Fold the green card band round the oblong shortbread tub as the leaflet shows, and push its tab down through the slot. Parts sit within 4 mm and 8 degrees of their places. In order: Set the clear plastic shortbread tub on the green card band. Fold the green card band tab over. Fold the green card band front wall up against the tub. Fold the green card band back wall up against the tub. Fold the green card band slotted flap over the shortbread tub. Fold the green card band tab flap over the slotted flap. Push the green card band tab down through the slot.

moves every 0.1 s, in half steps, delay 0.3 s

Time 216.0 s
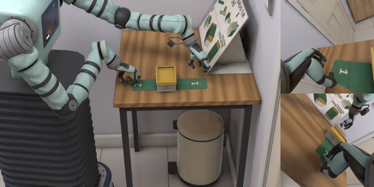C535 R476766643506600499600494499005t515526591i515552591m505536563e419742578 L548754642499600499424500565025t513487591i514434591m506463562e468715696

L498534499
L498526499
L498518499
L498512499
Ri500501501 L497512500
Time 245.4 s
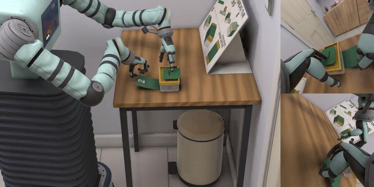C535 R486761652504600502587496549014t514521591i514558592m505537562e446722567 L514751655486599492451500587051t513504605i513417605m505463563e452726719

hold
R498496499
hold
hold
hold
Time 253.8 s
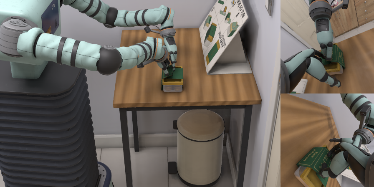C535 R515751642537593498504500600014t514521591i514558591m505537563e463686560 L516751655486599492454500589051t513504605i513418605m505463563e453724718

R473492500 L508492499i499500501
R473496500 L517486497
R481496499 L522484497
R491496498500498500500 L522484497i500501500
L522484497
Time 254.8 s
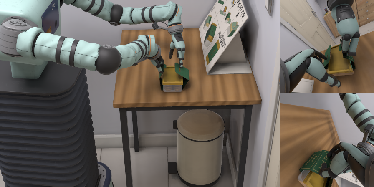C535 R509748642537593498504500600014t514520591i514558592m505537563e463683557 L525747655486599492454500589051t513504605i512417605m505463563e460720714

L545522493
L536524492
L513518489
L491510488
L474498491
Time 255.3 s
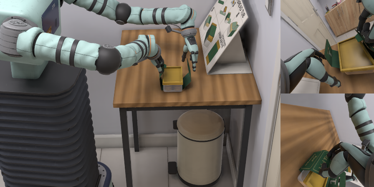C535 R509748642537593498504500600014t514520591i514558592m505537563e463683557 L538751653485599492454500589051t513504605i513417606m505463563e468714704

L464486495
L457484498
L456486500
L460488500
R498498499 L464490501
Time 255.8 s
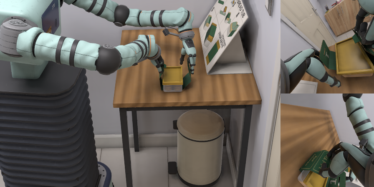C535 R509748642537593499504500600014t514520591i514558592m505537563e463683557 L535753651486599493454500589051t513504605i513417606m505463563e466716705

L470492500e484514508
L473496500
L478498499
L486496499
hold
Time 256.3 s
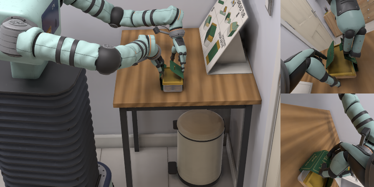C535 R509748642537593498504500600014t514520591i514558592m505537563e463683557 L525750652487599492453500588051t513504605i513417605m505463563e460721711

L496498499i500501500
hold
hold
Li500501500
L501496498
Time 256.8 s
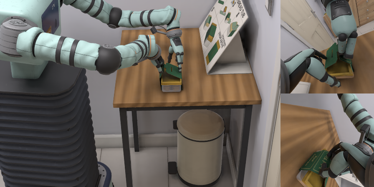C535 R509748642537593498504500600014t514520591i514558592m505537563e463683557 L523750652486599492453500589051t513504605i513417605m505463563e458722712

L517496500
L534496501
L543498502
L547504507
L546508509501498498500
L541506508
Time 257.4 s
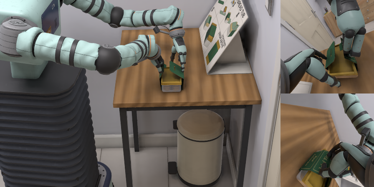C535 R509748642537593498504500600014t514520591i514558592m505537563e463683557 L526750652486599492454500589051t513504605i513417605m505463563e461720710

L522498504
L502490501
L482482501
L467478501
L460478500
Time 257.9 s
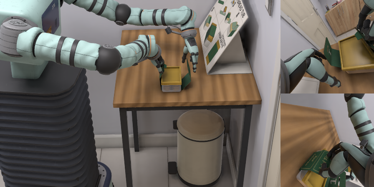C535 R509749642537593498504500600014t514520591i514558592m505537563e463683557 L538752654486599492453500588051t513504605i513417605m505463563e467715704

L457482501
L460488500
L463492500
L468496499
L476500499
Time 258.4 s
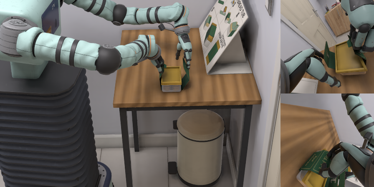C535 R509748642537593499504500600014t514520591i514558592m505537563e463683557 L530748654487599493453500588051t513504605i513417605m505463563e463718710

L486500499
hold
hold
hold
L491500498
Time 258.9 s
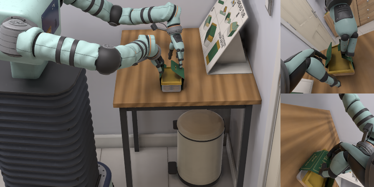C535 R509748642537593498504500600014t514520591i514558592m505537563e463683557 L523748654487599493453500588051t513504605i513417605m505463563e459721715

L486504499
L486508499i500499500
L486508499
L488508499
L493508500
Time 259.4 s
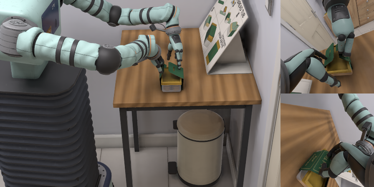C535 R509748642537593498504500600014t514520591i514558592m505537563e463683557 L522749654486599493453500588051t513504605i513417605m505463563e458721715

hold
hold
hold
R504498498 L500498497i501501501
R511500498e502498511 L501498498
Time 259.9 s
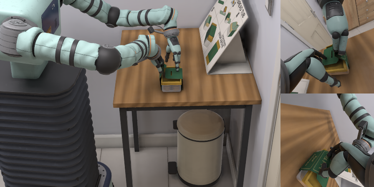C535 R509748642537593498504500600014t514520591i514558592m505537563e463683557 L520751655486599493453500588052t513504605i512416605m505463563e456723716

R516500499e503498512 L501498498
R517500497 L501496498
R516504499
R514504498
R511506498 Li500500499
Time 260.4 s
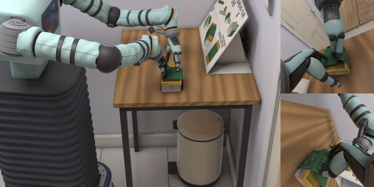C535 R512749642537593498503500600014t514520591i514558592m505537563e464683559 L521751654486599492453500588051t513504605i513417606m505463563e456723715

R507506498 Li499500499
R501504498 Li499499499
L498498499i500498498
Li500497497
R498498499
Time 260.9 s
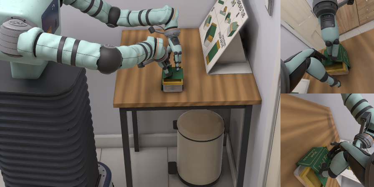C535 R516751641537593499503500600014t514520591i514558592m505537563e464685561 L521751654486599492453500588050t513504605i513419606m505463563e457723715

Li500496497
hold
Ri500501500
Li500501502
R496500499 Li500502502
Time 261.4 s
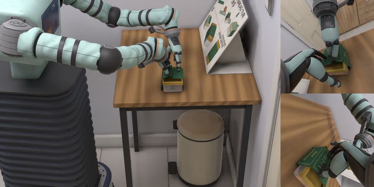C535 R516751642537593499504500600014t514520591i514558592m505537563e464685561 L521751654486599493453500588052t513504605i513416603m505463563e457723715

R494500498 Li500503502
R491500498
Li500502501
hold
R496498499 Li500502500
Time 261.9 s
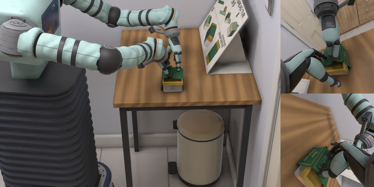C535 R515752641537593499504500600014t514520591i514558591m505537563e464686561 L521751654486599492453500588052t513504605i513416605m505463563e457723715

Li500502500
hold
hold
L497498500
R496500499i500500501 L496500499
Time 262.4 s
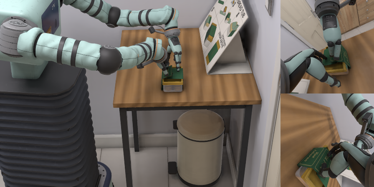C535 R515752642537593499504500600014t514520591i514558591m505537563e464686560 L521751654486599492453500588051t513504605i513417605m505463563e457723715

R493500500 L494498498
R491500498 L493498500
R491498498 L493498500
L493498500
hold
L497496498
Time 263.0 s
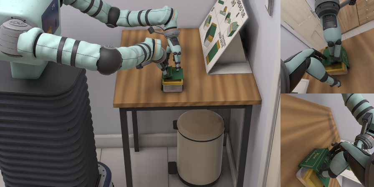C535 R514752642537593499504500600014t514520591i514558592m505537563e463686560 L520751654486599493453500588051t513504605i512417605m505463563e456723716

hold
hold
hold
R496492499 Li501500500
R494486498
R490482500i499500500
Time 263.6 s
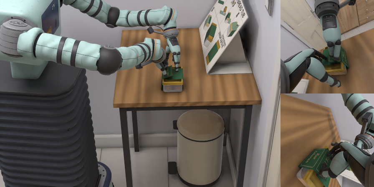C535 R514752642537593499504500600014t514520591i514558592m505537563e463686560 L519751654486599493453500588051t513504605i512418605m505463563e456723716

R483482500i500500499 L498496499
R473486500 L501490498
R470490500 L504484498500502500500
R478494499 L512480497i500499500
L521482498e519488481
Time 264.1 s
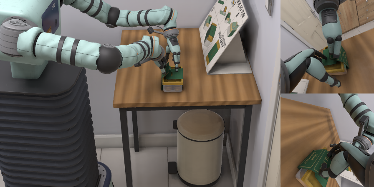C535 R512750642537593498504500600014t514520591i514558592m505537563e464683559 L520751654486599492453500588051t513504605i513418605m505463563e456723716

L535488496
L548494493
L552504494
L549514494
L538520496
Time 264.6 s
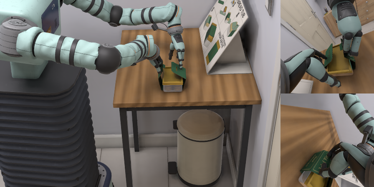C535 R508749642537593498504500600014t514520591i514558591m505537563e463683557 L524748654486599492454500589051t513504605i513417605m505463563e460720713

L522520497
L497504500
L474486501
L462480502
L456480500
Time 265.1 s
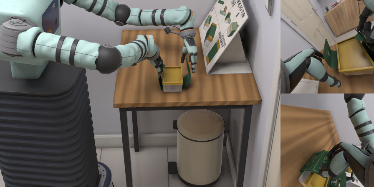C535 R508749642537593498504500600014t514520591i514558591m505537563e463683557 L537752653485599492454500589052t513504605i513417605m505463563e467715704

L456486500
L460492500
L464498501
L470500500
L483498500
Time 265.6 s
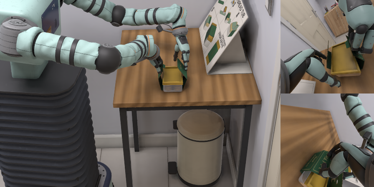C535 R508749642537593498504500600014t514520591i514558591m505537563e463683557 L528749653487599493454500589052t513504605i513416605m505463563e461719711

Li500501500
Li499501500
hold
hold
L494498498
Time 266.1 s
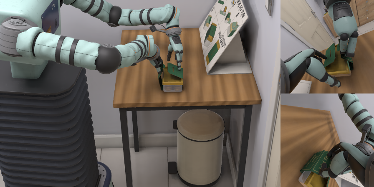C535 R508749642537593498504500600014t514520591i514558591m505537563e463683557 L522749653486599493454500589052t513504605i513416605m505463563e458722714

L491500498
L490502500
L490502500i501501501
Li501502501
hold
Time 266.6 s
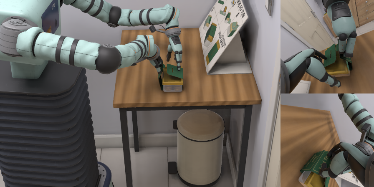C535 R508749642537593498504500600014t514520591i514558591m505537563e463683557 L521750653486599493454500589052t513504605i512416605m505463563e458722715

hold
hold
L496498499
L493500500
L493500500i501501500
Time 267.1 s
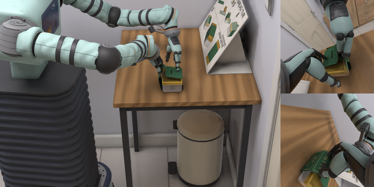C535 R508749642537593498504500600014t514520591i514558591m505537563e463683557 L521750653486599492454500589051t513504605i513417606m505463563e457723715

L494498498
Li500500499
hold
hold
hold
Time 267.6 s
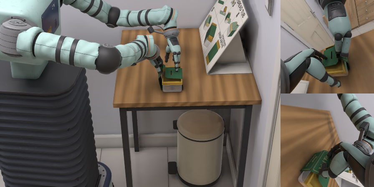C535 R508749642537593498504500600014t514520591i514558591m505537563e463683557 L520751653486599492454500589051t513504605i513418606m505463563e456723715

hold
hold
L498498499
L501500498i500500501
L503500500
L503500500
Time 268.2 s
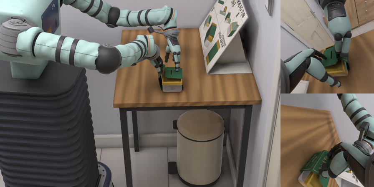C535 R508749642537593498504500600014t514520591i514558591m505537563e463683557 L520751653486599492454500589051t513504605i513417605m505463563e456723715

hold
hold
Li500499500
hold
hold
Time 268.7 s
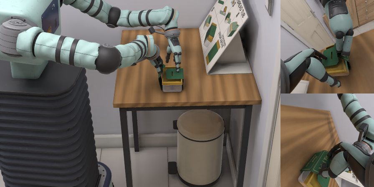C535 R508749642537593498504500600014t514520591i514558591m505537563e463683557 L521751653486599492454500589051t513504605i513417606m505463563e457723715

R501496498 L498500499
R506496499 L498502499i500500499
R511496498 L497502498
R516498499
R518500499
R518502499
R517504497
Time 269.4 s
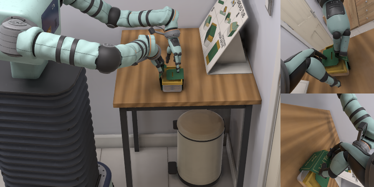C535 R510749642537593498504500600014t514520591i514558591m505537563e464683558 L521752653486599492454501589051t513504605i513417605m505463563e456723715

R512506497
R510508497 Li501501501
R507508498
Rt500500499
hold
